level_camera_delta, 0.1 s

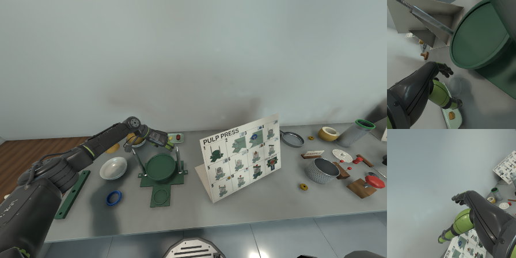R 422 9 147, -59 19 79, 79 -8 61, 96, tips 15 -12 123, 21 106 124, 4 106 125, -13 107 122, -28 104 102. L -167 570 463, 8 94 33, -97 0 23, 72, tips 15 -3 124, 23 -90 125, 6 -90 125, -10 -40 66, -21 -39 59. Base. Camera 627, 0 68 73, 100 0 0

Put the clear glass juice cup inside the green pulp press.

R500500500500500500500 L500520500500500500501t500500500i501500500m500500500r500500501l500500500
